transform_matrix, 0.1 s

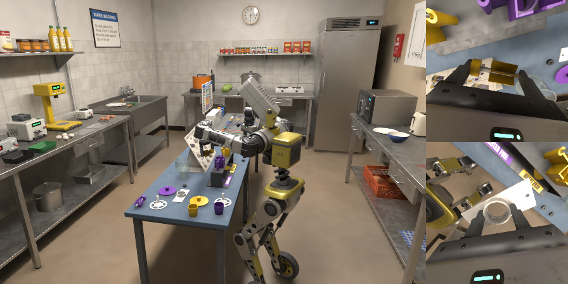R 257 -100 265, 1 0 -100, 97 -25 1, 55. L 510 36 170, -1 0 -100, 1 100 0, 97. Base. Camera -726 1423 875, 61 -72 -32, -77 -64 -2
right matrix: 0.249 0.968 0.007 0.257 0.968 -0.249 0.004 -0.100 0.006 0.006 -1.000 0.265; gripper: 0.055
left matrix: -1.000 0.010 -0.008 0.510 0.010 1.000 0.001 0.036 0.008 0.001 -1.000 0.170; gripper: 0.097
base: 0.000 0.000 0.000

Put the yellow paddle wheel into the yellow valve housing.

right matrix: 0.249 0.968 0.007 0.257 0.968 -0.249 0.002 -0.100 0.004 0.006 -1.000 0.265; gripper: 0.045
left matrix: -1.000 0.010 -0.007 0.510 0.010 1.000 -0.002 0.037 0.007 -0.002 -1.000 0.170; gripper: 0.087
base: 0.000 0.000 -0.049
